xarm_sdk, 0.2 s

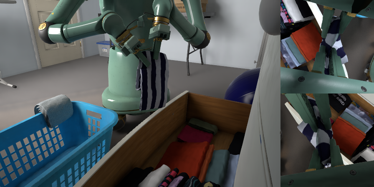R 485 -46 547, 15 62 -77, 97 6 23, 12. L 476 -6 572, 24 -23 -94, -97 -6 -23, 10. Camera 1236 -246 741, -90 21 -39, 23 97 -1
right.set_servo_cartesian([484.7, -45.6, 547.2, 163.1, -36.6, 103.9])
right.set_gripper_position(96)
left.set_servo_cartesian([475.8, -6.3, 572.2, -166.3, -13.9, -89.8])
left.set_gripper_position(77)

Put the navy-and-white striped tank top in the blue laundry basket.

right.set_servo_cartesian([484.5, -45.3, 547.1, 163.1, -36.6, 103.8])
right.set_gripper_position(51)
left.set_servo_cartesian([475.8, -6.5, 572.3, -166.3, -13.9, -90.0])
left.set_gripper_position(45)
